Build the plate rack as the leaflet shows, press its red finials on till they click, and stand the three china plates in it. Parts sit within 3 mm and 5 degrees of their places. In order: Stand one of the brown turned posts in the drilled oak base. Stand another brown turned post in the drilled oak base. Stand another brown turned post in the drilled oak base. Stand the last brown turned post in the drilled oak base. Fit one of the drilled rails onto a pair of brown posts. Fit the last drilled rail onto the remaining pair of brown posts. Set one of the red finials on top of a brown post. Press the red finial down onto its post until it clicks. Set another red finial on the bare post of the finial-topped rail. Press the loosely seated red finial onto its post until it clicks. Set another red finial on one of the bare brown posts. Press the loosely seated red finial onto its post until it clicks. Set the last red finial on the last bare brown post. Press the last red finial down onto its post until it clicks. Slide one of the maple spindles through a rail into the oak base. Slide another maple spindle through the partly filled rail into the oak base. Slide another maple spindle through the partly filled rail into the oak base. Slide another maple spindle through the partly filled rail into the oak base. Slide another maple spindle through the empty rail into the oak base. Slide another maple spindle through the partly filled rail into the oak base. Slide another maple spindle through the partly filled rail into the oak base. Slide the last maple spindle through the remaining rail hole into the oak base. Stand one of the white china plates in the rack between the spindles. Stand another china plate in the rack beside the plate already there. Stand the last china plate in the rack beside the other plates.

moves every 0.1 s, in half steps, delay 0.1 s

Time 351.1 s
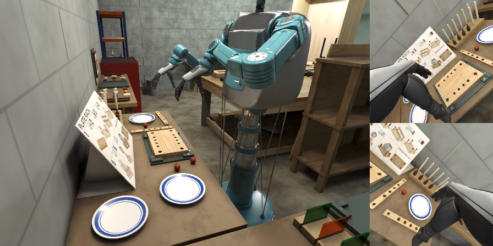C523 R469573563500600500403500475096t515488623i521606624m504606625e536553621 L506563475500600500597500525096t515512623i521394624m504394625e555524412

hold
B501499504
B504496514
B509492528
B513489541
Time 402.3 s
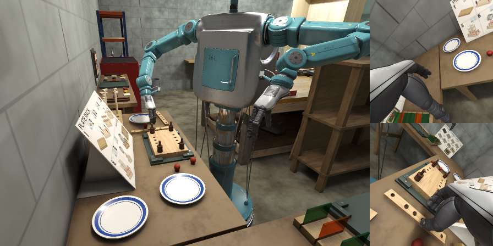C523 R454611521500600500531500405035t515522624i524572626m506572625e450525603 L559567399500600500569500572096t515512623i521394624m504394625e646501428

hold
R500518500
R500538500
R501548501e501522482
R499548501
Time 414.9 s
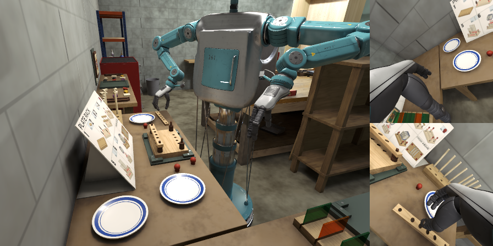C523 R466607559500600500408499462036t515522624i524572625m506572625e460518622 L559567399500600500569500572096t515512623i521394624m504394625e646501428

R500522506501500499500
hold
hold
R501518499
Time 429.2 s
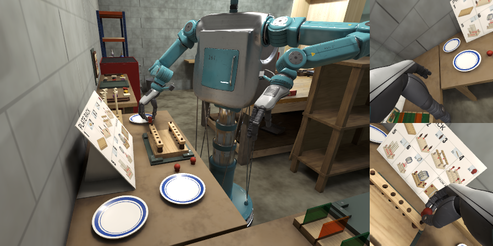C523 R459595488510600498409508459018t516531625i524564625m506564626e460552567 L559567399500600500569500572096t515512623i521394624m504394625e646501428

R537482398499500493500t501514496i499494498m500492497e526506395
R537482398e529498398
R536488400499500496500i499495499e533492403
R533502405499500496500e536488414
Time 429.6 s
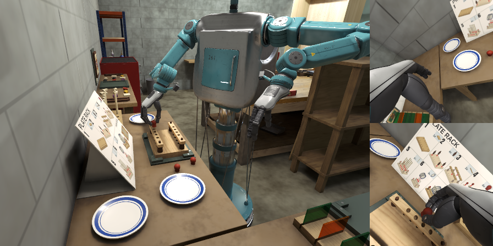C523 R467591465514599498410512459018t516531625i524564625m507564626e466552545 L559567399500600500569500572096t515512623i521394624m504394625e646501428

R530516419499500496500
R517528449497500497500
R509532477
R501524496
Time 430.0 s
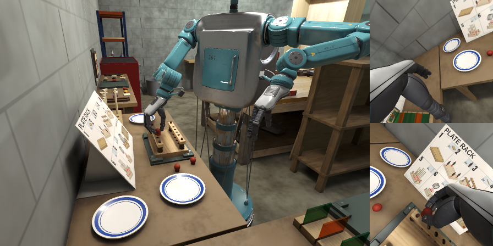C523 R472595451517599498410514459018t516531624i524564625m507564626e473551534 L559567399500600500569500572096t515512623i521394624m504394625e646501428

hold
hold
R500500500
hold
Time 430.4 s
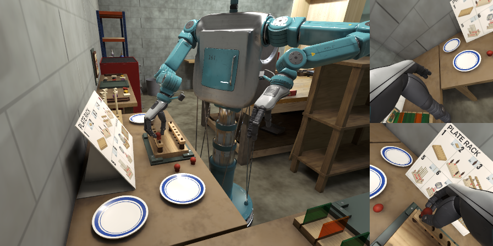C523 R472597450517599497410514459018t516531625i524564625m507564626e473551535 L559567399500600500569500572096t515512623i521394624m504394625e646501428

R501504501
R500510503
R500512503
R501510501
hold
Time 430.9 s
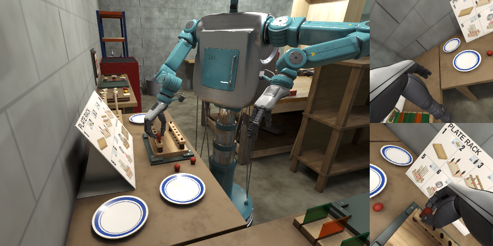C523 R472599451517599497410514459018t516531625i524564625m507564626e473552535 L559567399500600500569500572096t515512623i521394624m504394625e646501428

R503504500
R504502499
R504500499500500503500
R506500500500500508500
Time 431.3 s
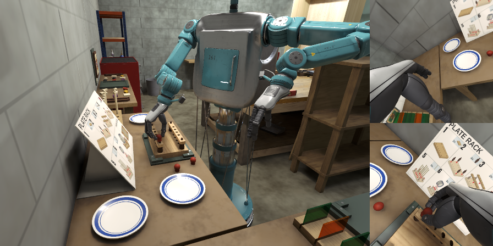C523 R473599451516599497410514459018t516531625i524564625m507564626e474552535 L559567399500600500569500572096t515512623i521394624m504394625e646501428

R507500499501500513500
R507502499504500516500
R504502499503500517500
R503502500503500514500
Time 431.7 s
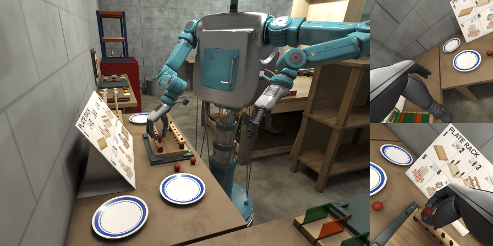C523 R474600451506600499409505459018t516531624i524564625m507564626e476552533 L559567399500600500569500572096t515512623i521394624m504394625e646501428

R503502500501500510500
R501504499500500506500
R500506500
R500506500
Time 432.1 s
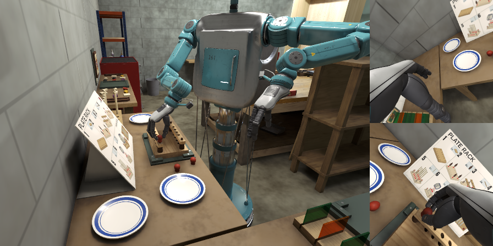C523 R474600450500600499409500459018t516531624i524564625m507564626e477553532 L559567399500600500569500572096t515512623i521394624m504394625e646501428

hold
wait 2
Rt500507498i500497499m499496498
Rt501500500i500499500m500499500
Rt500499500i500501500m500501500
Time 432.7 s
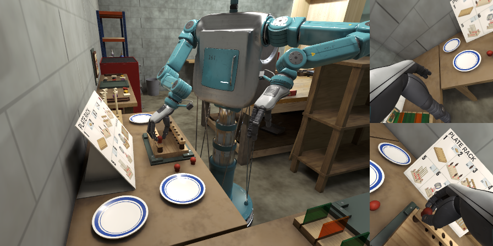C523 R474601450500600499409500459018t516531625i524564625m506564626e477553532 L559567399500600500569500572096t515512623i521394624m504394625e646501428

Rt500499500i500502500m500502500
Rt500499500i500503500m500503500
Rt500498500i500503500m500503500
Rt499495500i500504500m500503500
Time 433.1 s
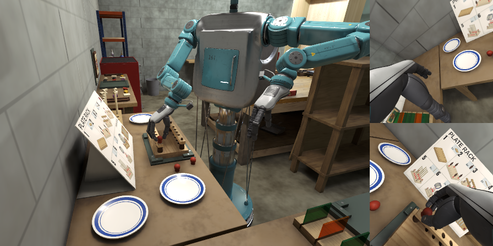C523 R474601450500600499409500459023t516529625i524567625m507567626e477553532 L559567399500600500569500572096t515512623i521394624m504394625e646501428

Rt499496500i500502500
hold
hold
R500490500
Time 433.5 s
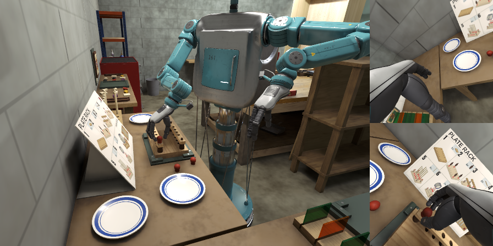C523 R474601450500600499409500459030t516525625i524569625m507569626e477553532 L559567399500600500569500572096t515512623i521394624m504394625e646501428

R500474500
R500470500t500507499i500495500m500493499
Ri500489500m500489499
Rt500506500m500494500
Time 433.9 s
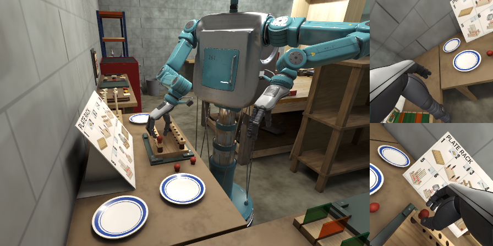C523 R474596450500600499409500459023t516528624i524566625m507565625e476552532 L559567399500600500569500572096t515512623i521394624m504394625e646501428

Rm500495500
Rt499503500
Rt499504500
Rt500504499i499498499m500498499
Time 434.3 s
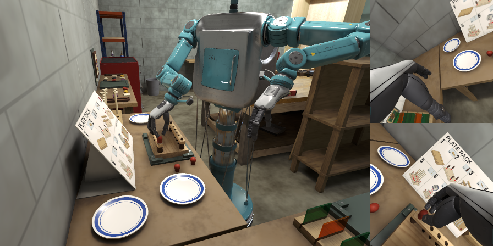C523 R474596451500600499409500459011t515533624i524558625m507558625e476552532 L559567399500600500569500572096t515512623i521394624m504394625e646501428

Rt500501500i500499500m500499500
R500506500t500503499i500499500m500499500
R500516500t501508498i499497499m500496499
R500522500t500501500i499500500m500499500
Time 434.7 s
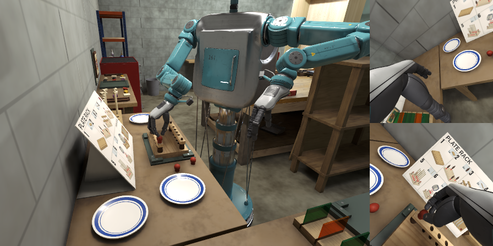C523 R474597450500600499409500459006t515536624i524557625m506557625e476552532 L559567399500600500569500572096t515512623i521394624m504394625e646501428

R501528501t500498501i500501501m500503502e501502499
R503530503t500497501m500504502
R503528503t500498501m500506503
Rm500506504
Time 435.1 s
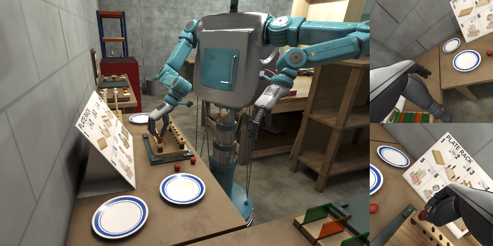C523 R473598450499600498409498459004t515537624i524558626m506555622e476552532 L559567399500600500569500572096t515512623i521394624m504394625e646501428

hold
Rt500497501m501506505
Rm501507505
Rm501507506
R504522504t500496501m501508506
R504512504m501509507
R503502503t500490501i500506499m501517506
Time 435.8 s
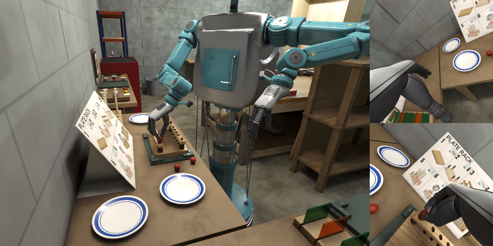C523 R474598450499600499409499459007t515534625i524558626m506556624e476552532 L559567399500600500569500572096t515512623i521394624m504394625e646501428

R503494503m501519505 L499500499
R497476506501498499500t500497500m501515504
R491448508501494501500t500496499i500507500m500503498
R477432520501486501500t500496499i500507500m499498496
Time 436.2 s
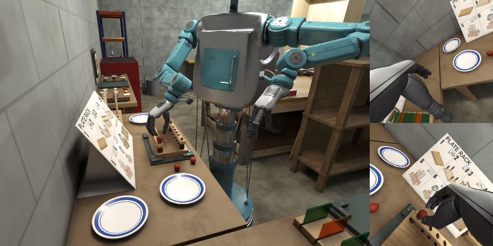C523 R473592451500600500410499457026t515528625i524565625m507573629e474551532 L559567399500600500569500572096t515512623i521394624m504394625e646501428

R460428537503480500500i500505501
R445430549506476500500e429472551
R439436558506472500500m500499500
R436440561504468501500
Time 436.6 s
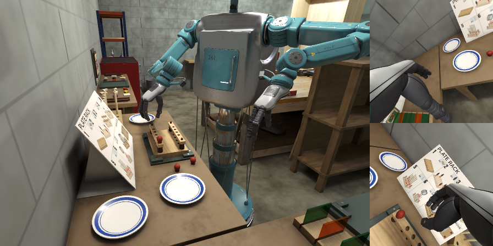C523 R462577461499600502419500442031t515524624i524570626m506570625e460545543 L559567399500600500569500572096t515512623i521394624m504394625e646501428

R435442562504466501500
R435444562507466501500
R436444561506466503500
R436444561506466503500
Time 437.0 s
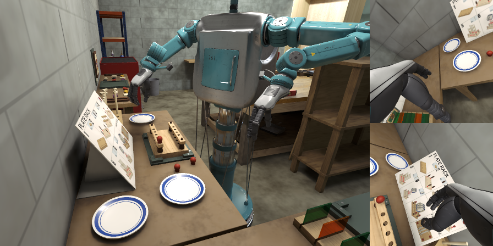C523 R448565475496600505436501423031t515524624i524570626m506570625e448537560 L559567399500600500569500572096t515512623i521394624m504394625e646501428

R438444562506464503500e462444581
R436444563504464501500
R435444562503466503500
R435444562504468504500
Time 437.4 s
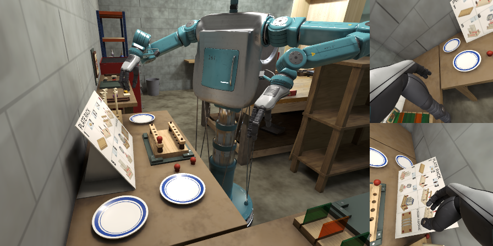C523 R435552489492599506459502409031t515524624i524570626m506570625e442526577 L559567399500600500569500572096t515512623i521394624m504394625e646501428

R435444562504470504500
R435444562503470503500
R436444561503472503500
R443450556503478503500
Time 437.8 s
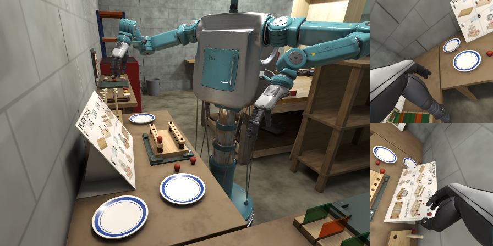C523 R421540502488599506480504402031t515524624i524570626m506570625e441516589 L559567399500600500569500572096t515512623i521394624m504394625e646501428

R455462545501484501500
R470474530501490501500
R487488513
hold
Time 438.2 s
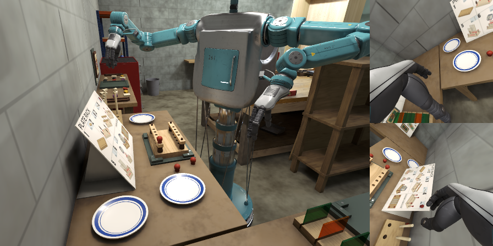C523 R414534509486599506488504401031t515524624i524570626m506570625e441512593 L559567399500600500569500572096t515512623i521394624m504394625e646501428

hold
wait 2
R499504499 L500504500
R499514499e499516499 L500514500e499514499
R500530500e499534499 L500528500e499528499
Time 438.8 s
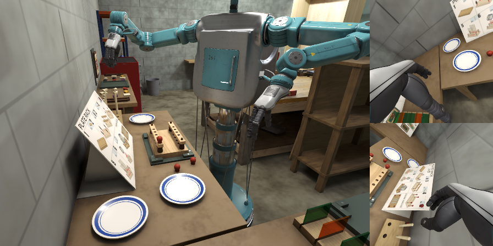C523 R414534509486599506488504401031t515524624i524570626m506570625e441513593 L559568399500600500569500572096t515512623i521394624m504394625e646502428

R500542500e497550497 L500540500e499540499
R499550499e497554497 L499550499e497544497
R499560499e499556499 L500560500e496548496
R500556500e499552501 L500554500500500500500e496546496
